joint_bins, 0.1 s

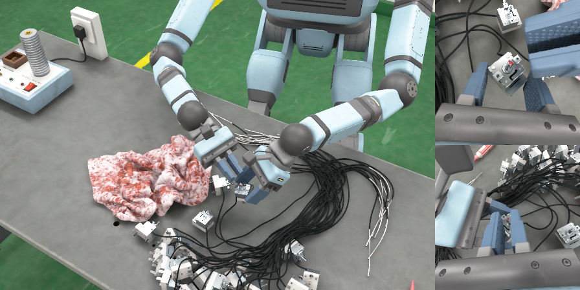R joints 51 19 -41 75 -110 46 -17, 800 -90 142, 55 72 -42, 73 -66 -17, 13. L joints 57 0 -44 58 -128 62 -18, 795 -58 86, 37 -57 -73, -81 -59 4, 53. Torso joints 194. Camera 1585 116 1041, -68 -21 -70, -26 97 -4

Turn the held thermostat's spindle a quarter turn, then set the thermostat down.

129 127 129 124 138 130 117 34 128 128 128 128 128 128 128 117 128
